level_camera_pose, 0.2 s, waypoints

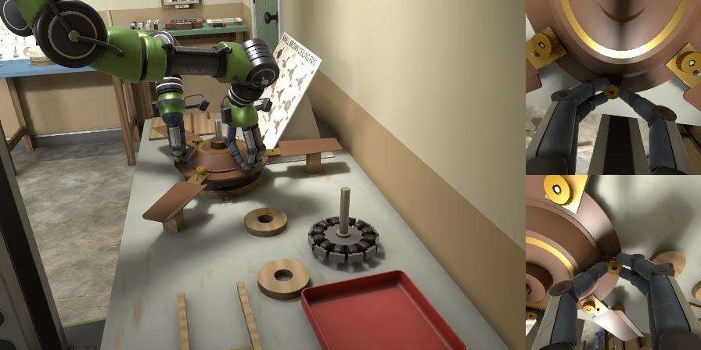R -57 441 946, 5 100 -5, 67 -7 -73, 11, tips 0 -15 144, 12 13 146, -12 13 146. L -217 440 1003, 0 100 7, 17 7 -98, 11, tips 0 15 145, 12 -14 146, -12 -13 146. Base. Camera 526, -2 45 89, 100 4 0
R486610486505600495567493427011t500500500i500500500m500500500 L446610501500600507517507402011t500500500i500500500m500500500 B500500500

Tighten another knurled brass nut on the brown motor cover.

R486610486498600494461494408000t500521490i500483493m500483493 L445610501504600503420505441001t500480490i500515493m500514494
